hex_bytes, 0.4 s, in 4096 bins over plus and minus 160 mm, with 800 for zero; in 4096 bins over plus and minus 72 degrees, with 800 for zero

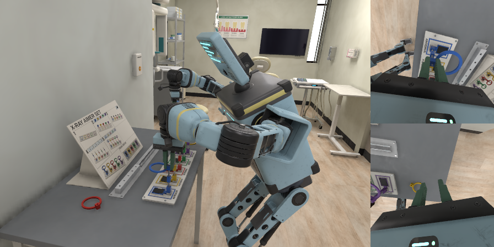R -55 433 1454, 0 100 0, -13 0 99, 30. L -49 468 839, -1 100 0, -98 -1 21, 13. Base. Camera 605, 1 33 94, 100 -3 0

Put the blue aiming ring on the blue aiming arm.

800800800800800800BA27FE7FE92F800800800FFF800800800
